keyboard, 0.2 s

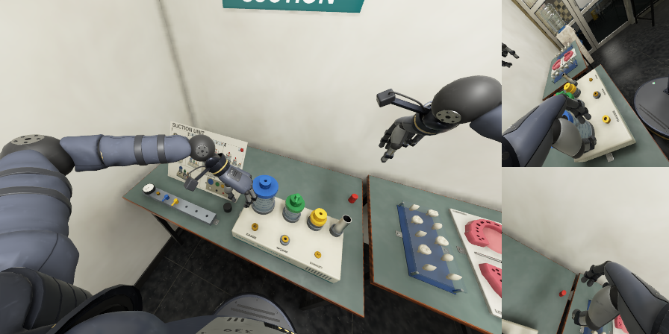R 390 320 365, 0 100 0, 51 0 86, 52, tips 15 13 124, 24 80 126, 7 80 125, -10 40 66, -22 39 60. L -36 488 302, 1 100 0, -96 1 29, 30, tips 15 -24 124, 24 -69 126, 7 -70 125, -10 -41 67, -21 -39 59. Base. Camera 1471, 0 73 68, 100 0 0

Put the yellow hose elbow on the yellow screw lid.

R> x1 L> a43 f13 w5 e1
